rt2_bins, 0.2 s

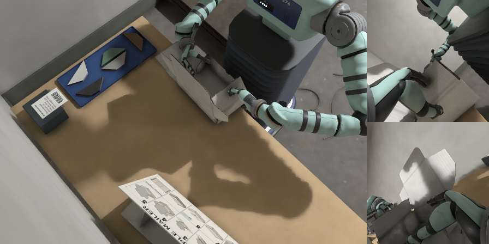R 340 -112 883, 1 100 -4, 98 0 18, 79, tips 17 -6 105, 18 84 106, 4 86 105. L 361 96 913, -2 -36 -93, 6 93 -37, 54, tips 13 -7 104, 18 -71 105, 4 -75 105. Base. Camera 978 390 2194, -30 -27 -92, -69 73 1

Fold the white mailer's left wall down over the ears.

0 128 128 128 128 128 128 6 128 128 128 128 128 128 128 128 128 128 118 116 128 128 128 81 128 128 128 128 128 128 128 129 129 128 128 128
